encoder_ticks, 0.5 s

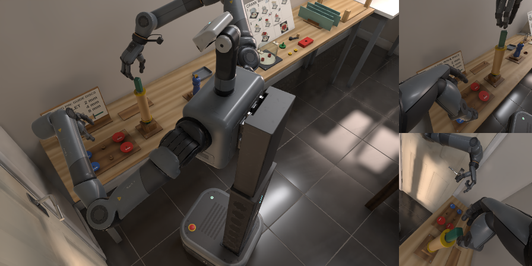R joints 124 70 -126 104 -24 40 123, 513 -54 1184, 1 1 -100, 26 97 1, 36, tips 15 18 123, 26 73 125, 6 69 123, -13 42 59. L joints 20 63 -5 113 95 -79 7, 518 246 1098, -30 -31 -90, -81 58 7, 46, tips 17 -3 123, 27 -89 125, 6 -44 75, -13 -40 66. Torso joints 739. Base. Camera -250 593 1974, 35 -51 -78, -84 -54 -2
3462,2841,610,3232,1769,2498,3442,36,15,18,123,26,73,125,6,69,123,-13,42,59,2280,2769,1986,3329,3133,1144,2129,46,17,-3,123,27,-89,125,6,-44,75,-13,-40,66,739,0,0,2048

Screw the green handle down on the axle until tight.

3488,3076,651,3406,1598,2579,3551,52,17,12,123,26,81,124,6,80,124,-13,41,66,2280,2769,1986,3327,3133,1144,2127,47,17,-3,124,27,-89,125,6,-44,75,-13,-40,66,738,0,0,2048
